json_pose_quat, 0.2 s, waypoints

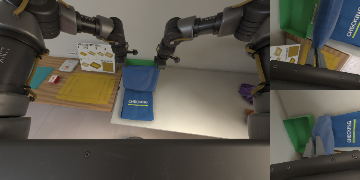R 620 -166 339, 34 -2 -94, -94 8 -34, 7. L 639 77 338, 33 -2 -94, -94 8 -34, 6. Base. Head 0 56. Camera 122 0 786, 56 0 -83, 0 -100 0
{"right": {"position": [0.620, -0.166, 0.339], "rotation": [0.117, -0.668, 0.724, -0.125], "gripper": 0.007}, "left": {"position": [0.639, 0.077, 0.338], "rotation": [0.116, -0.668, 0.724, -0.124], "gripper": 0.006}, "base": [0.000, 0.000, 0.000], "head": [-0.001, 0.977]}

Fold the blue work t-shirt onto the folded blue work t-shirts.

{"right": {"position": [0.595, -0.164, 0.314], "rotation": [0.121, -0.667, 0.724, -0.128], "gripper": 0.006}, "left": {"position": [0.614, 0.079, 0.313], "rotation": [0.119, -0.667, 0.724, -0.126], "gripper": 0.000}, "base": [0.000, 0.000, -0.001]}
